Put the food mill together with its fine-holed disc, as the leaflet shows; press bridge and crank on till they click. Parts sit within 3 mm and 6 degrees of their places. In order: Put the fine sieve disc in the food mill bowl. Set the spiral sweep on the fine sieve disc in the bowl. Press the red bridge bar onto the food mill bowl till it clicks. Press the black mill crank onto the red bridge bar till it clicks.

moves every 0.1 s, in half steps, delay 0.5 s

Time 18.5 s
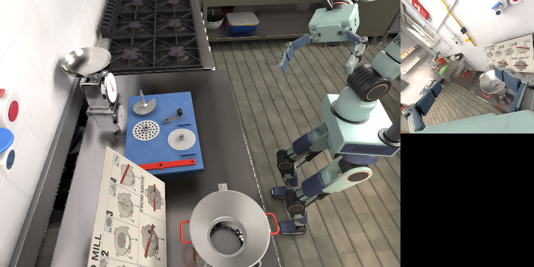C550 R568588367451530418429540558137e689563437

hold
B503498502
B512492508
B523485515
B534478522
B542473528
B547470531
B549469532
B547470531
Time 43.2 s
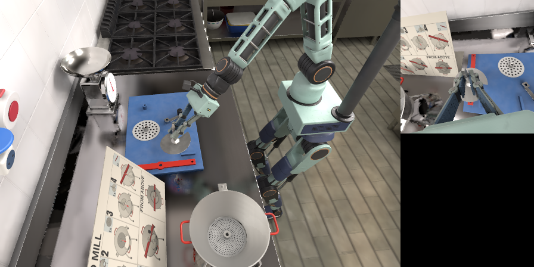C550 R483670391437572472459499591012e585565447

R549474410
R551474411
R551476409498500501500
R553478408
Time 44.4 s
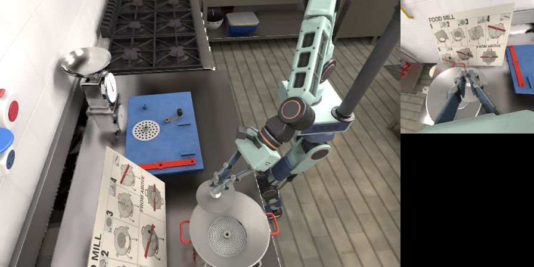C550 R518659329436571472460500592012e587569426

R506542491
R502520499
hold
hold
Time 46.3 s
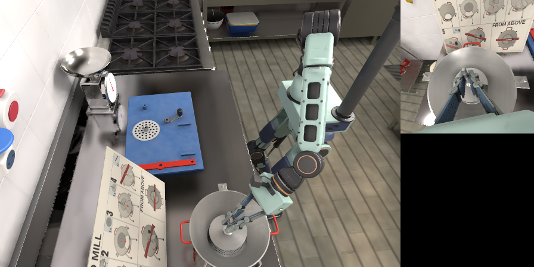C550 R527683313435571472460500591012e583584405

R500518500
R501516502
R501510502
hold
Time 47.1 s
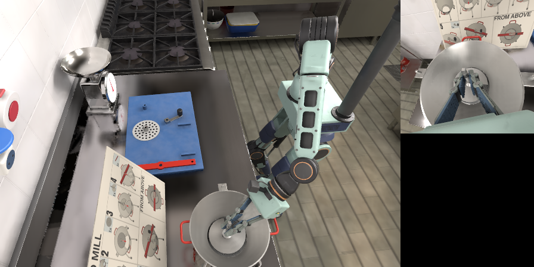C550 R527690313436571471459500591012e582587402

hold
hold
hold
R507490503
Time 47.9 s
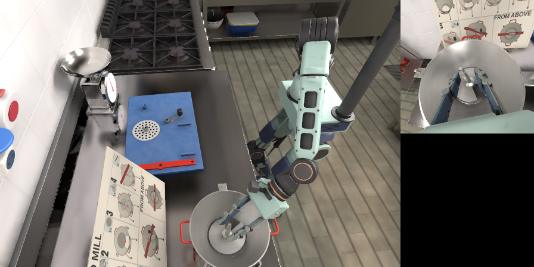C550 R527690313436571471459500591042e582587402

R525454512502502499500
R515472507
R506490501
hold
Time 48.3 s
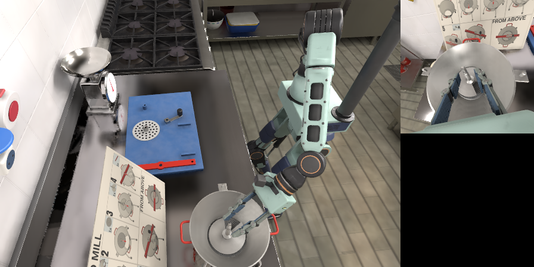C550 R531683315436571471459500591042e584583405

hold
hold
hold
hold
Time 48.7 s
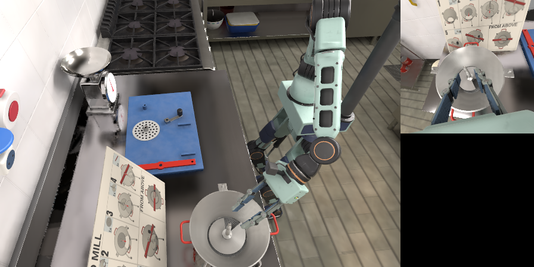C550 R536674317436571472460500592042e588577410

R500502500
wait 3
R487490516500502500506
R471482535
R451478556498506501500
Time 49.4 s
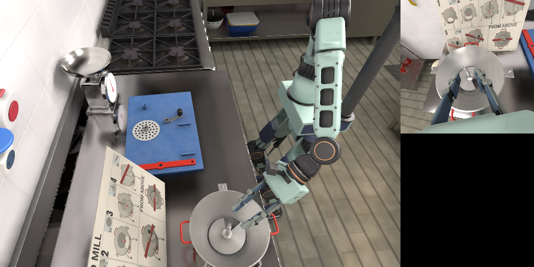C550 R536674317436571472460500592042e588577410

R437482568498508501500
R432494574500508500500
R430504578502508499500
R430512578500510500500
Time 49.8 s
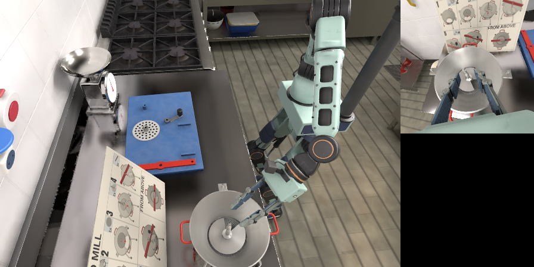C550 R534673319435571473461500592044e588577411

R431514577500510500500
R431522577500508500500
R431530577500508500500
R435538574501508502500
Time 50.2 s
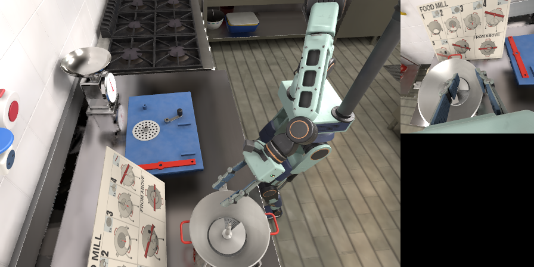C550 R522670332434571475465500594048e587572420

R437542570501508502500
R437548570500510500500
R439552569500510500500
R440556568500508500500
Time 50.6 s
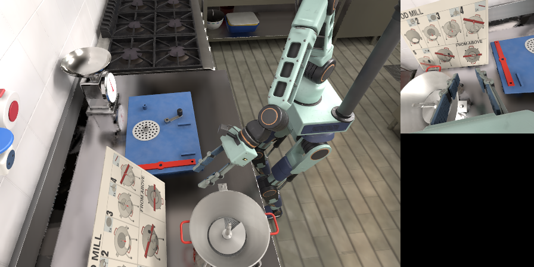C550 R505675351432571480472500596048e584571426

R442554567500508500500
R441552565500508500500
R444548560501506502500
R459538546500504500500
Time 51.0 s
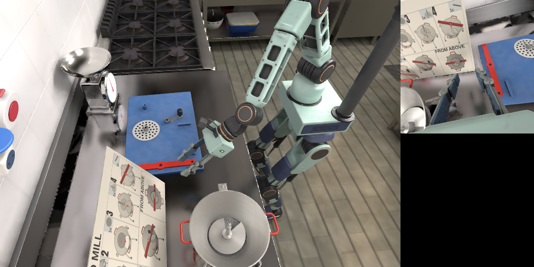C550 R491685367431571485478500598048e578573427

R473524531500504500500
R487510516
R496502505
hold
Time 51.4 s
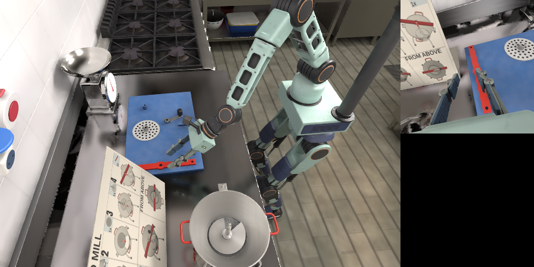C550 R478696381431571489484500599048e569579428

hold
R500518500
R499536498
R499542498498502501500
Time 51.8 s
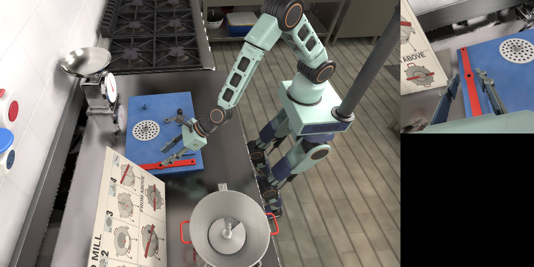C550 R473701387430571490486500599048e563583429

R499540498
R500532500
R498524501
R500512500
hold
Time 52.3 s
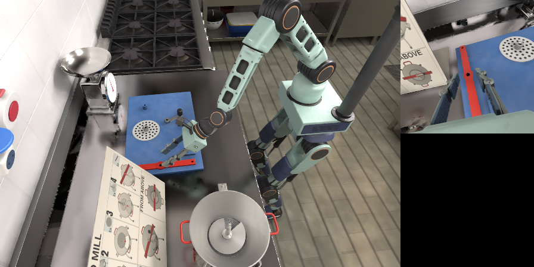C550 R473705387430571491486500599048e560585429

R502500499
R502500499500500500460
R500500500500500500460
R500500500500500500460
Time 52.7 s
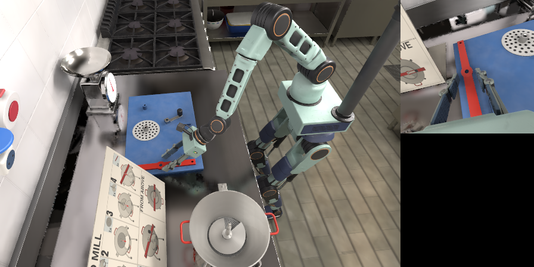C550 R472712387430570491487500599048e556590429

R500500500500500500460
R500500500500500500470
hold
hold
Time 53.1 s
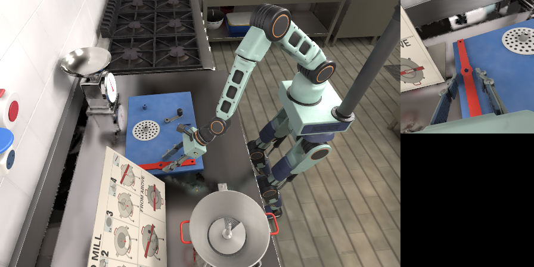C550 R473712386430571491487500599045e555590428

hold
R500498500
R500486500
R500472500
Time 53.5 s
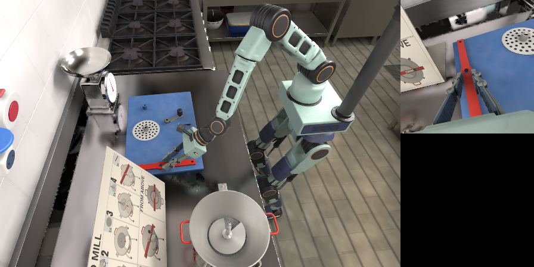C550 R473712387430570491487500599025e555590428

R500468500
R500472500
hold
R500494500
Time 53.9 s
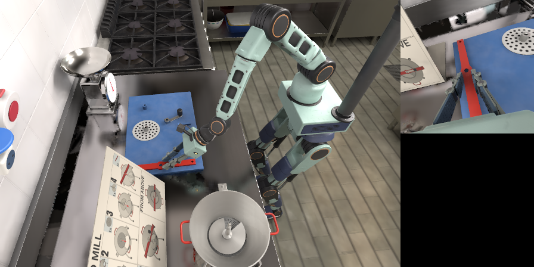C550 R473712387430571491487500599024e556590429

hold
hold
R503476501500496500500
R506448498500492500500
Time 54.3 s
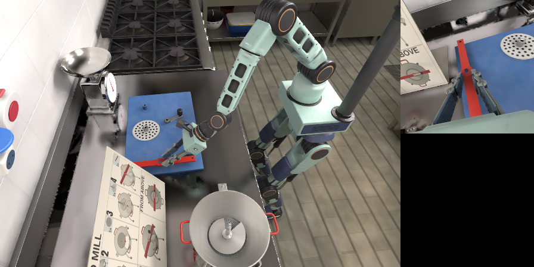C550 R473706386430571491487500599024e559586429

R513418498500488500500
R517402496502484499500
R517394496502484499500
R517392496500484500500
R517396496500484500500e562458540
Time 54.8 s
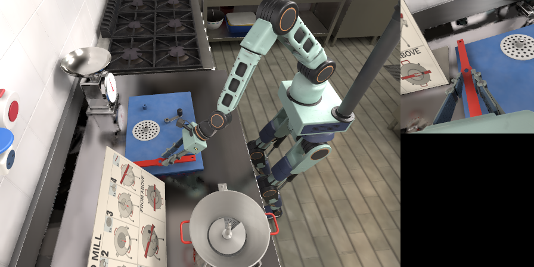C550 R473704386430570490486500599024e560585430

R515398494500484500500e541468566
R517396493500484500500e534474577
R522396490502480499500
R531396478502474499500
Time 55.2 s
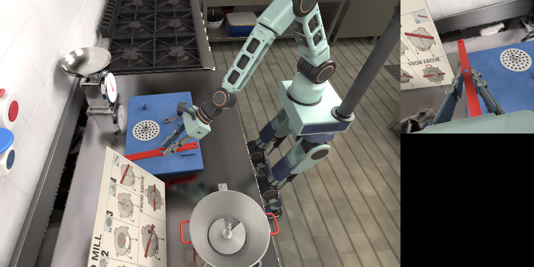C550 R476684386432571483475500597024e574573435

R539398468500472500500
R546406458499468498500
R552416449499466498500
R558428443499464498500e500502546
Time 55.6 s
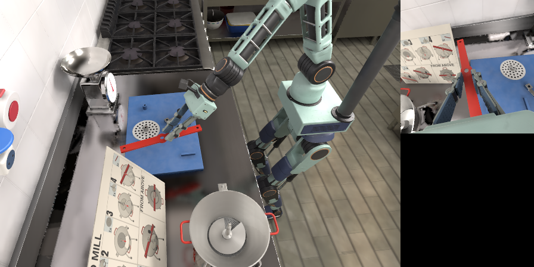C550 R479661385434570475464500593024e585565447

R564434434500460500500e473512563
R564444434498460501500e448524565
R563456430497460499500e427536560
R562472428499460498500e409548548
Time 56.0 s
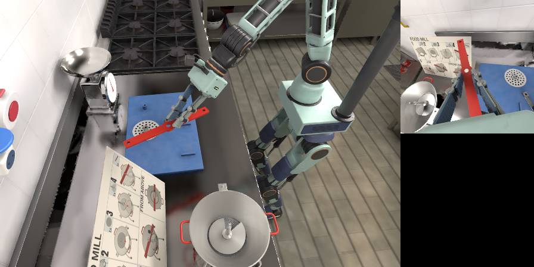C550 R488639378440571462446499584024e593562458

R558488429499462498500e405552527
R552508428499462498500
R548528425497462499500
R541552425497462499500
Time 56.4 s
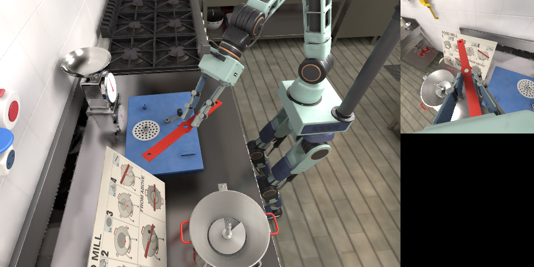C550 R501625365453571448425499566024e590563469

R531574432500464500500
R521588439500468500500
R516594445500472500500
R514598449500474500500
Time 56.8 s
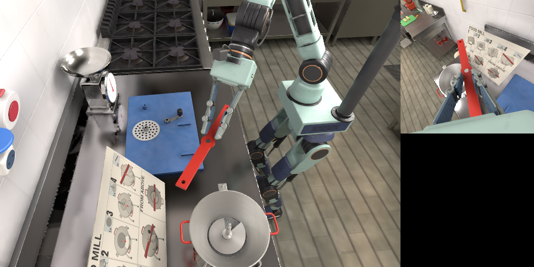C550 R514622350470571437409500542024e572573474

R512598450497474499500
R511596453497476499500
R509590460500480500500
R508572473500486500500
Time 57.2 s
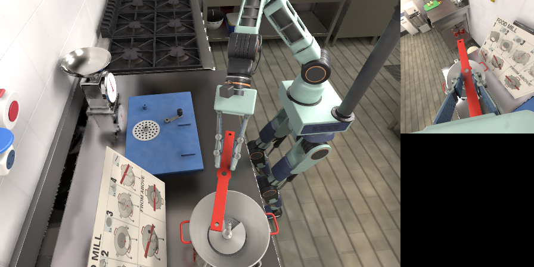C550 R521637334488571431401500516024e555585467

R504552488e487524485
R502528499
R501510502501500502500
hold
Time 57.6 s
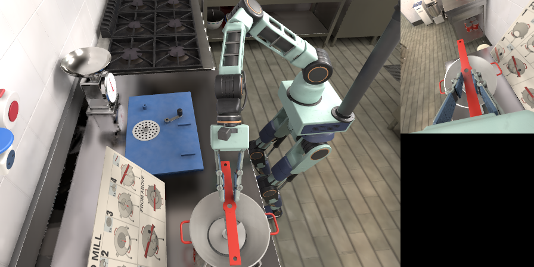C550 R524658323503571429400500497024e541602459

hold
hold
hold
R498496501
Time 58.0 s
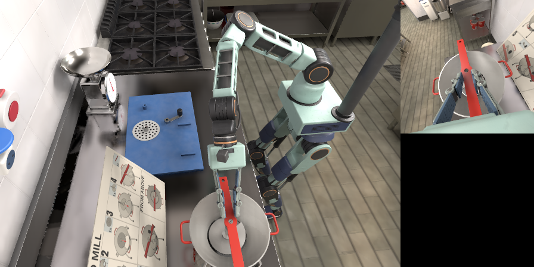C550 R525670319507571429400500490024e537609454

hold
hold
hold
R502504499497500499500
R502508499
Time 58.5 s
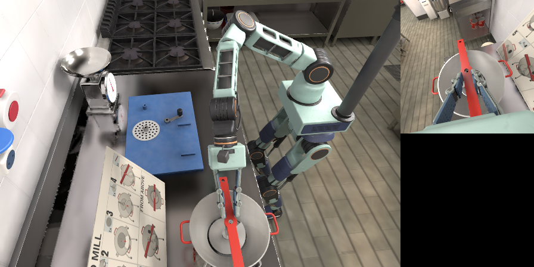C550 R525671320507571430400500490024e537609454

R500510500
R500512500
R501514502
R501512504500502500500
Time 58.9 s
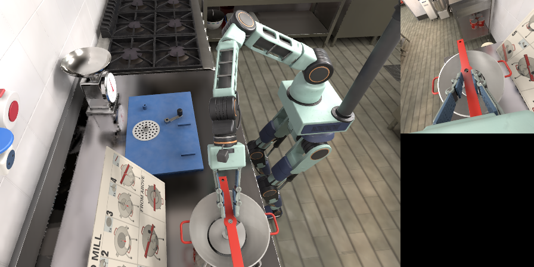C550 R525670320507571430400500490024e538609454

R501508504
R502506503
R501510502
R501512502
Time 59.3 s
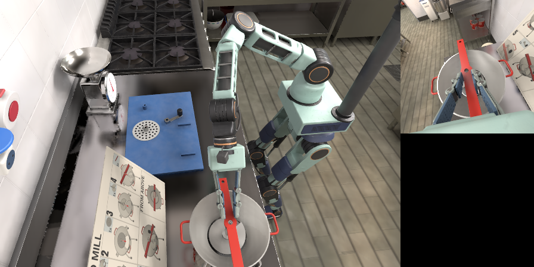C550 R525672319507570429400500490024e537610455

R500512500
R500512500
R500514500
R500512500
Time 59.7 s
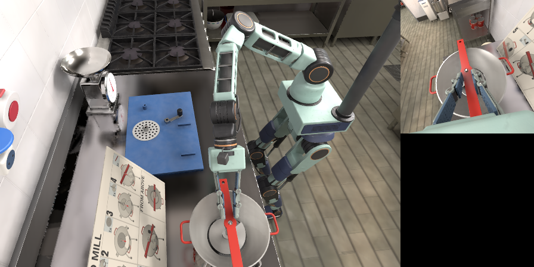C550 R525674320506570429400500491024e537610455

R500508500
hold
hold
hold
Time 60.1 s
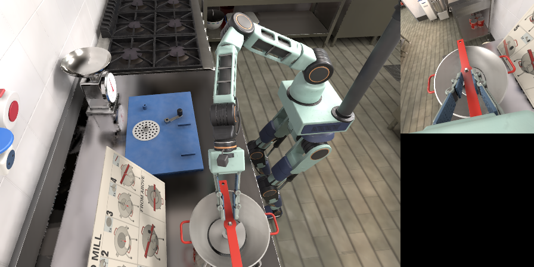C550 R525677320506570429400500491024e536611455

R502510503
R503520505
R505530507
R506540508
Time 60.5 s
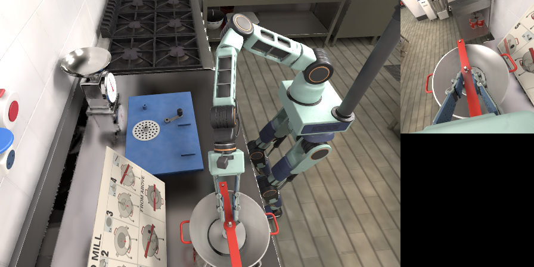C550 R525679320506570429400500491024e536612455

R507548510
R509554513
R509554513
R508552512512498496500
R506540508
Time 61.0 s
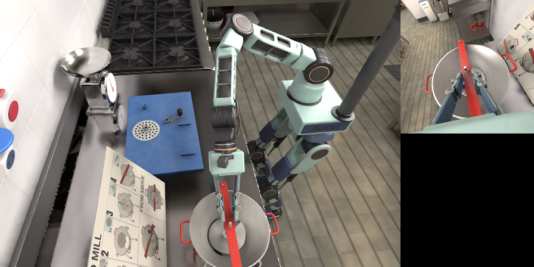C550 R525679320506569427400499491024e536612455

R503526505
R501512502
R500500500
R500494500
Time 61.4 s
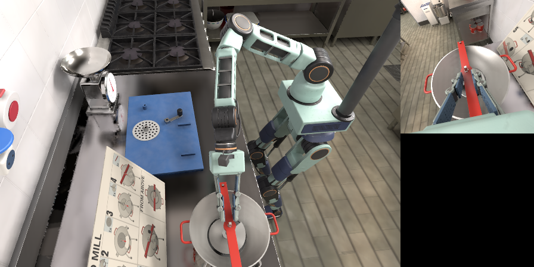C550 R525680320505566425400497492024e536613457

R500490500
hold
hold
hold
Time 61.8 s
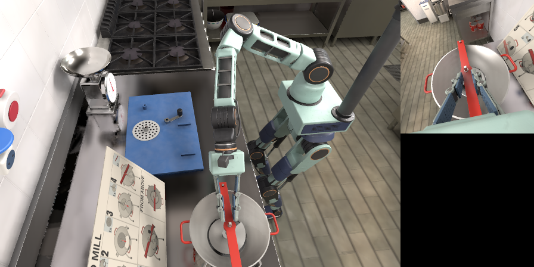C550 R525680320505568427400498491024e536613456

R500494500
R500496500500500500519
R500498500
R500500500499500498500
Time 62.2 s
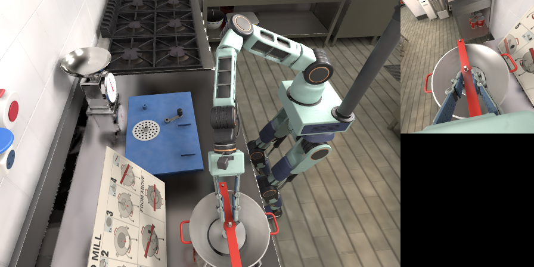C550 R525680320506570429400499490024e536612455

R499506503
R499500503
R501488502
R500474500
